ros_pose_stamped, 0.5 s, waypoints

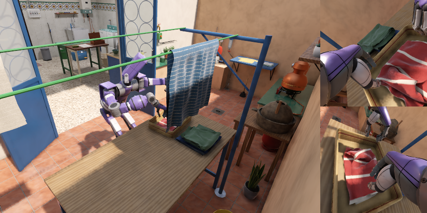R 575 -2 122, 0 -1 -100, 50 87 0, 17, tips 15 31 124, 21 63 125, 4 63 125, -12 63 122. L 606 196 130, 8 -2 -100, -97 21 -9, 40, tips 14 -20 124, 21 -74 126, 4 -75 126, -13 -75 122. Base. Camera 1448 -1046 995, -56 66 -50, 75 66 4
right_pose: {position: {x: 0.5751, y: -0.0019, z: 0.1217}, orientation: {x: 0.258, y: 0.966, z: -0.002, w: 0.002}}
right_gripper: {position: 0.0170}
right_thumb: {thumb_x: 0.0146, thumb_y: 0.0309, thumb_z: 0.1241}
right_index: {index_x: 0.0207, index_y: 0.0629, index_z: 0.1253}
right_middle: {middle_x: 0.0042, middle_y: 0.0629, middle_z: 0.1254}
right_ring: {ring_x: -0.0124, ring_y: 0.0633, ring_z: 0.1220}
left_pose: {position: {x: 0.6062, y: 0.1961, z: 0.1304}, orientation: {x: -0.627, y: 0.778, z: -0.033, w: 0.026}}
left_gripper: {position: 0.0396}
left_thumb: {thumb_x: 0.0145, thumb_y: -0.0198, thumb_z: 0.1245}
left_index: {index_x: 0.0210, index_y: -0.0741, index_z: 0.1257}
left_middle: {middle_x: 0.0036, middle_y: -0.0746, middle_z: 0.1256}
left_ring: {ring_x: -0.0127, ring_y: -0.0749, ring_z: 0.1219}
base: {forward: 0.0000, left: 0.0000, turn_left: 0.000}

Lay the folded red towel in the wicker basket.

right_pose: {position: {x: 0.5691, y: 0.0513, z: 0.1151}, orientation: {x: 0.112, y: 0.994, z: -0.001, w: -0.001}}
right_gripper: {position: 0.0265}
right_thumb: {thumb_x: 0.0145, thumb_y: 0.0269, thumb_z: 0.1240}
right_index: {index_x: 0.0207, index_y: 0.0676, index_z: 0.1252}
right_middle: {middle_x: 0.0041, middle_y: 0.0678, middle_z: 0.1254}
right_ring: {ring_x: -0.0125, ring_y: 0.0674, ring_z: 0.1220}
left_pose: {position: {x: 0.5796, y: 0.2456, z: 0.1602}, orientation: {x: -0.622, y: 0.779, z: -0.062, w: 0.048}}
left_gripper: {position: 0.0509}
left_thumb: {thumb_x: 0.0151, thumb_y: -0.0143, thumb_z: 0.1245}
left_index: {index_x: 0.0210, index_y: -0.0790, index_z: 0.1257}
left_middle: {middle_x: 0.0036, middle_y: -0.0784, middle_z: 0.1256}
left_ring: {ring_x: -0.0127, ring_y: -0.0796, ring_z: 0.1218}
base: {forward: 0.0001, left: -0.0002, turn_left: 0.000}
